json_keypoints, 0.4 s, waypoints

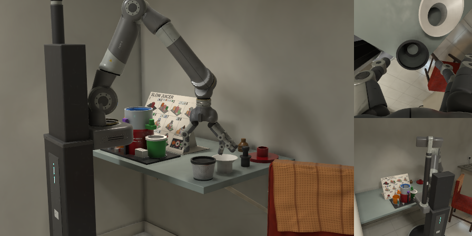R 359 -296 865, 0 0 -100, 63 -78 0, 118, tips 0 -72 176, 30 123 158, 0 69 178, -30 124 158. Base. Camera -757 -1759 1317, 55 82 -17, 83 -56 -1
{"arm": {"points": [359.6, -296.0, 985.3, 316.2, -242.4, 865.3, 402.5, -349.8, 865.2], "thumb": [0.0, -71.7, 175.6], "index": [30.3, 123.3, 158.3], "middle": [0.0, 69.3, 178.3], "ring": [-30.3, 123.8, 157.9]}, "base": [0.0, 0.0, 0.000]}

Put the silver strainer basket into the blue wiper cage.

{"arm": {"points": [360.1, -294.1, 947.1, 316.6, -240.3, 827.2, 403.2, -348.0, 827.0], "thumb": [0.0, -72.1, 175.5], "index": [30.3, 125.5, 156.2], "middle": [0.0, 69.7, 178.3], "ring": [-30.3, 125.2, 157.2]}}
